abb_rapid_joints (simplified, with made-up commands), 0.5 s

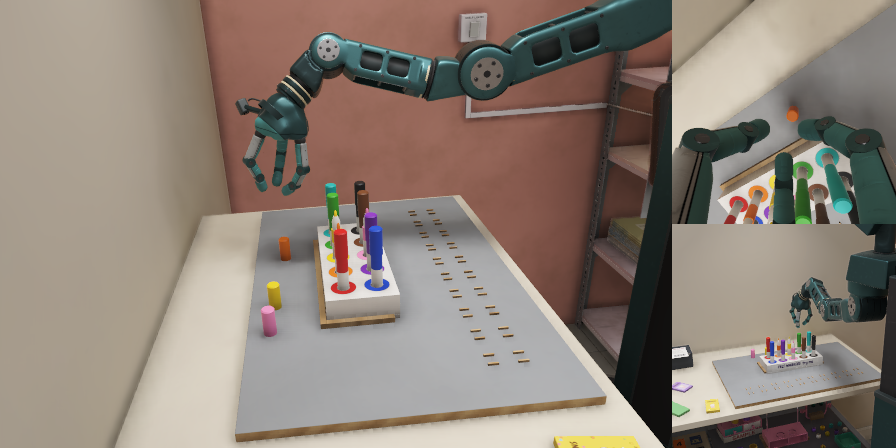R joints 26 65 41 24 -60 141, 721 -262 171, 20 -8 -98, -97 -14 -18, 32, tips 0 -24 152, 21 12 152, -21 12 153. Torso joints 629. Camera 947 638 498, -32 -85 -41, -93 38 -6
MoveAbsJ [25.6,64.6,40.7,24.5,-60.3,141.2], v10, fine, tool0;
g_MoveTo 31.6;
Set_thumb [0.0,-24.3,152.4];
Set_index [20.6,11.9,151.9];
Set_middle [-20.9,12.1,152.7];
Set_torso [629.3];

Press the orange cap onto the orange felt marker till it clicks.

MoveAbsJ [25.6,64.9,41.0,24.4,-60.8,141.5], v150, fine, tool0;
g_MoveTo 31.8;
Set_thumb [0.0,-24.3,151.7];
Set_index [20.5,11.7,151.6];
Set_middle [-20.8,12.1,152.8];
Set_torso [576.8];
